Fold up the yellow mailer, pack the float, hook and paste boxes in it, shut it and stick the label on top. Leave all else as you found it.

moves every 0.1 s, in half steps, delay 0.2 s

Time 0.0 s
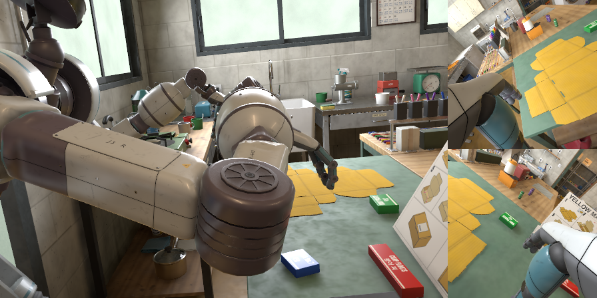C513 R541581480500600500600500510119t521486652i530630654m506630655e502549365 L501573629500600500400500490119t521513652i530370654m506370654e378574619

hold
R499498496502492500500
R501498492506482497500
R502498486508474497500
R502498486510470496500
R500498486510470498500
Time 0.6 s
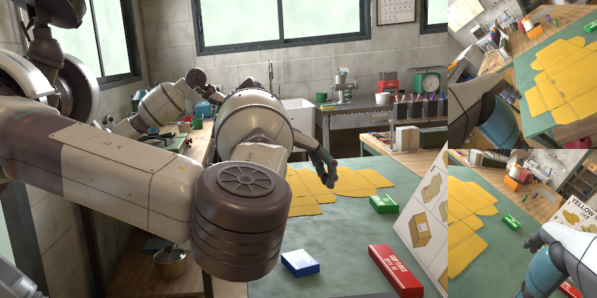C513 R541581479501600502598498518119t521486652i530630654m506630655e501549362 L501573630500600500400500490119t521513652i530370654m506370654e378574619

R500500486510470498500
R502500486510470498500e469496446
R502498486512468496500e469492448
R502498486512468496500
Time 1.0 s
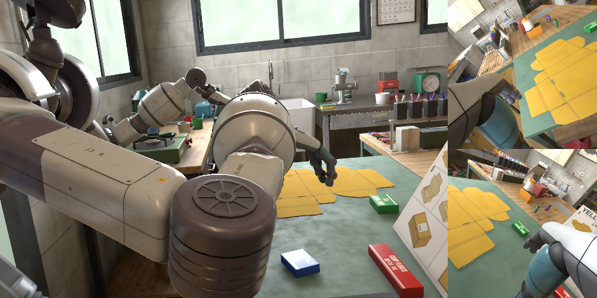C513 R541580476502600509591494542119t521486652i530630654m506630655e494549348 L501573630500600500400500490119t521513652i530370654m506370654e378574619

R502500486510468498500
R502500486510468498500
R502500488512466498500
R502500488512466498500
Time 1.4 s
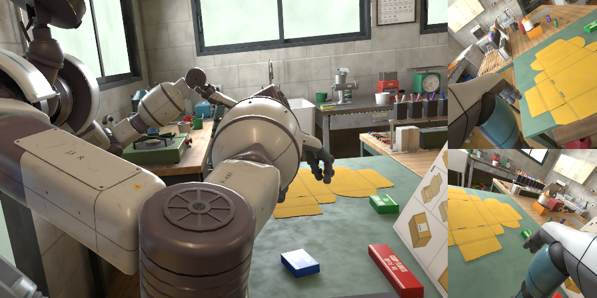C513 R541580473501599516578489562119t521486652i530630654m506630655e488548339 L501573629500600500400500490119t521513652i530370654m506370654e378574619

R504498485510468498500
R502500486510468498500
R504500485512466498500e485492480
R504500487512466498500
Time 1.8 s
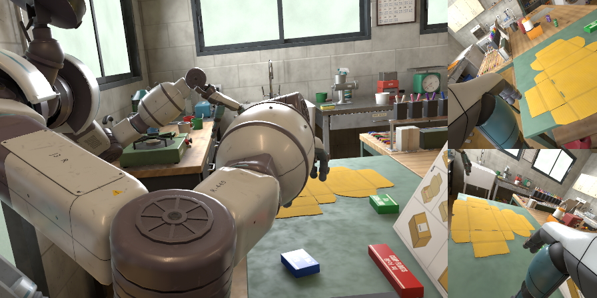C513 R541580471498597523560482578119t521486652i530630654m506630655e483547333 L501573629500600500400500490119t521513652i530370654m506370654e378574619

R504498485510468496500
R502500486510468496500
R502500488510468498500
R504500489510468498500
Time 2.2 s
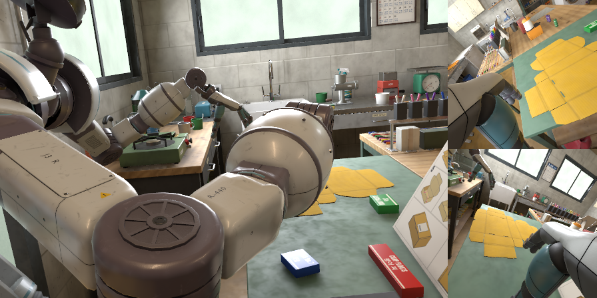C513 R542579468495596529541476588119t521486652i530630654m506630655e481547331 L501573629500600500400500490119t521513652i530370654m506370654e378574619

R504500489510468498500
R504498487508468497500
R504498487508468497500e509516517
R502498488510468496500e511514518
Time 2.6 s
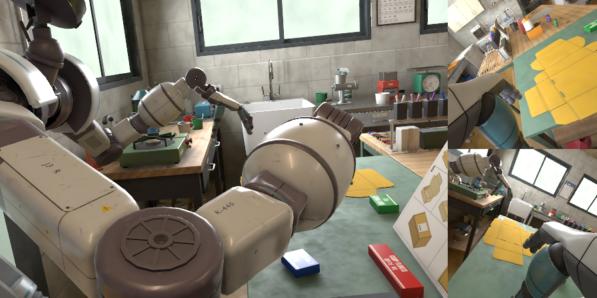C513 R542579466489593534516468593119t521486652i530630654m506630655e481553333 L501573629500600500400500490119t521513652i530370654m506370654e378574619

R504498487510470498500
R504500489508472499500
R504500489506472499500
R503502491504478497500
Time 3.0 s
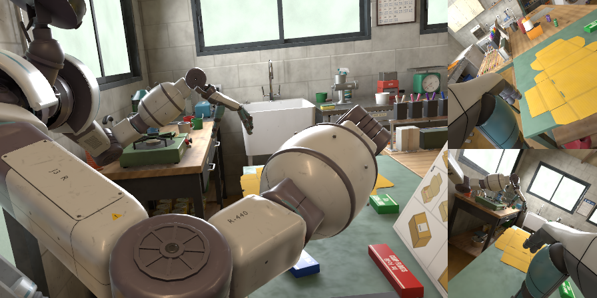C513 R542578463483591538495461592119t521486652i530630654m506630655e483556338 L501573629500600500400500490119t521513652i530370654m506370654e378574619

hold
R500500500500498500500
hold
hold
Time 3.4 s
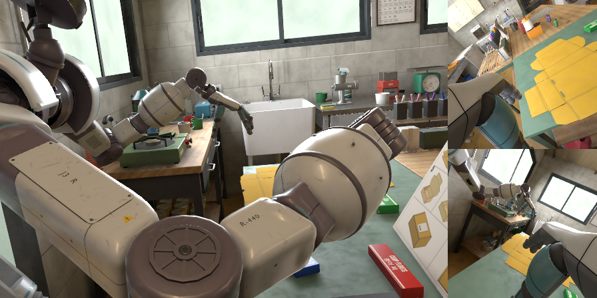C513 R543579462480590538485459590119t521486652i530630654m506630655e485558340 L501573630499600500400499490119t521513652i530370654m506370654e378574619

R500500500i499500500m500498500
Ri497500500m500476498
Ri494500500m500446482
Ri493500499m502435454
Rm503454449
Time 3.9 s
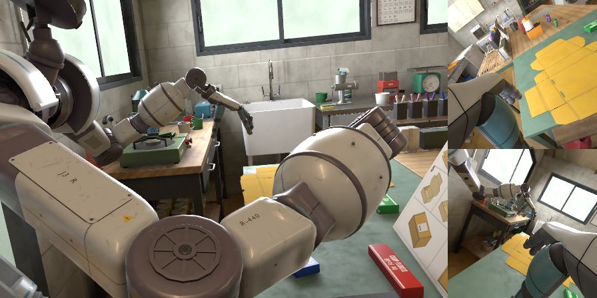C513 R543578462480590538485459590108t521486652i526630653m505600650e485557340 L501573629500600500400500490119t521513652i530370654m506370654e378574619

Rm502481465
hold
Rm500499493
Ri500499500m500500495
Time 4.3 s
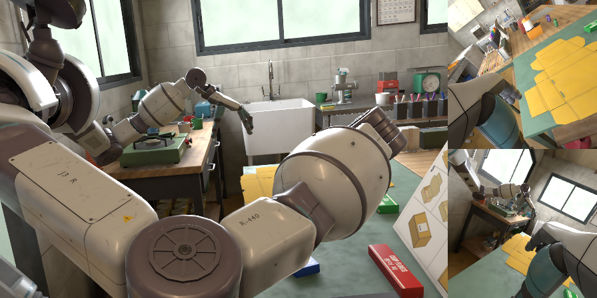C513 R543578462480590538485459590083t521486652i522626654m508554598e485557340 L501573629500600500400500490119t521513652i530370654m506370654e378574619

R497514509493506497500t500503501i500496501
R495536521485516492500t500507501i500494500
R495550531478524487500t500510501i499494499e501482492
R493554534475526486500t500510501i500493499e505478495
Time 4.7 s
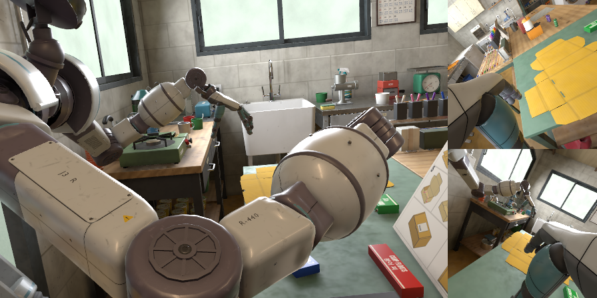C513 R542582464484593534489464593077t522490653i522619656m508554593e485557340 L501573629499600500400499490119t521513652i530370654m506370654e378574619

R493552534475526486500t500510500i500492499e508480501
R493554534475524486500t500510500i500491500e513484508
R496538527482518489500t500510499i500490495
R498518512t500509499i501490490
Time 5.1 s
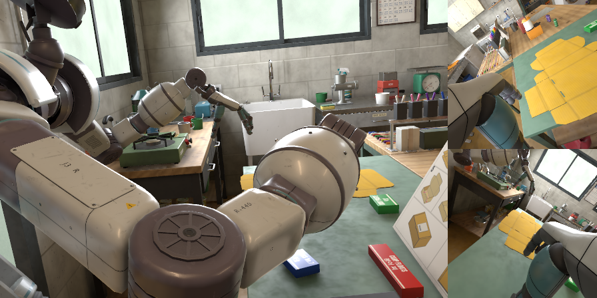C513 R542594470498598517504483598057t522503653i522608655m508554593e487553340 L501573629499600500400499490119t521513652i530370654m506370654e378574619

Rt500509493i502491485
R502500498t502511486i502493488
Rt502510483i501497492
Rt501505490i501498496
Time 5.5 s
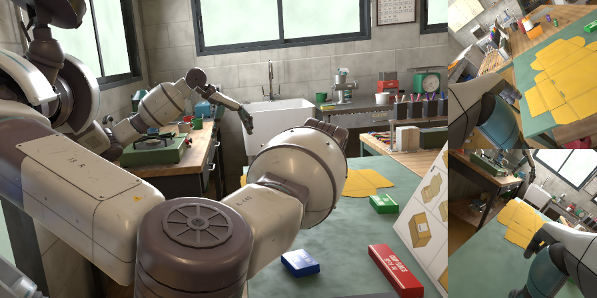C513 R542596472501599514507486599036t523518646i524594639m508554593e487552341 L501573629500600500400500490119t521513652i530370654m506370654e378574619

Rt500503496i500501500
Rt500504500i500496500m500500498
Rt500502497i500499499m500500499 L502500498
Rt500502500i501496498m500500499 L503504495500502500500
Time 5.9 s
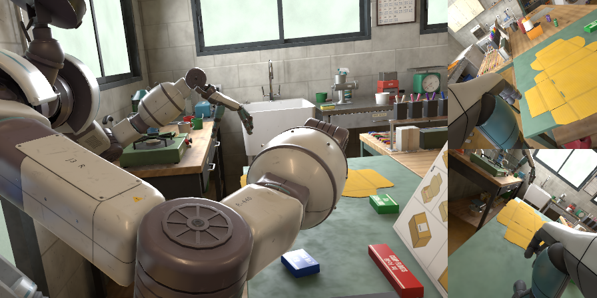C513 R542596472501599514507486599029t524524636i524592637m508554593e487552341 L501573630500600500400500490119t521513652i530370654m506370654e378574619

Rt501507497i501492497m500500496 L507506493498504500500
Rt500499499i500501500m500500501 L512510488498506500500e512504498
L517512483496508501500e515508495
L521516478496510501500e519510495
